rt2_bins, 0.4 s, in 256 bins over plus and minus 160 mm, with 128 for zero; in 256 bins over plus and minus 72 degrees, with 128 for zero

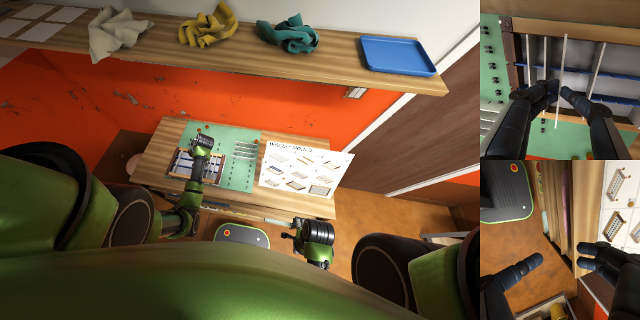R 186 -223 971, 38 0 -93, 93 -1 38, 45, tips 0 -32 130, 12 31 130, -12 30 130. L 471 300 904, 0 -9 -100, 0 100 -9, 0, tips 0 7 145, 12 -8 147, -12 -8 146. Base. Camera 94 11 1754, 45 8 -89, 18 -98 0

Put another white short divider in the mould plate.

0 128 128 128 128 128 128 164 128 128 128 128 128 128 128 128 128 130 127 123 130 128 128 255 128 128 128 128 128 128 128 128 128 128 128 128
